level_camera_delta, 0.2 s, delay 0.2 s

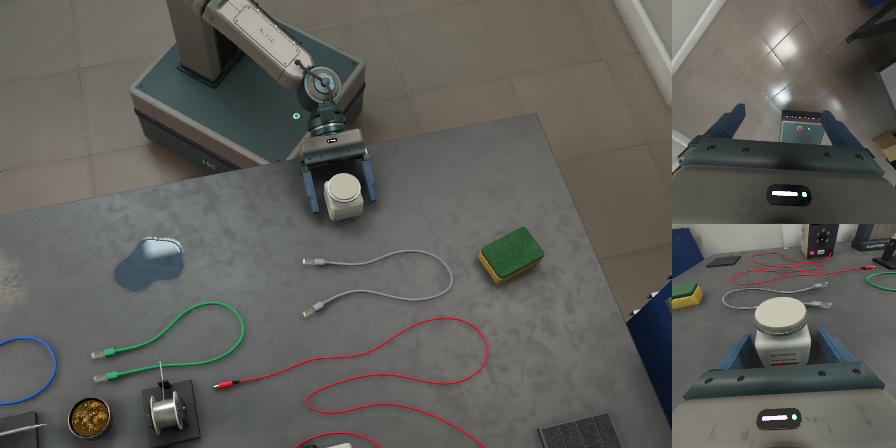R 36 1211 661, 22 34 -91, -97 -1 -24, 94. L 532 984 1159, 0 100 0, -52 0 -85, 110. Camera 1230, 2 89 45, 100 -2 0

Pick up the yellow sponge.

R496456518502500500516 L500500500
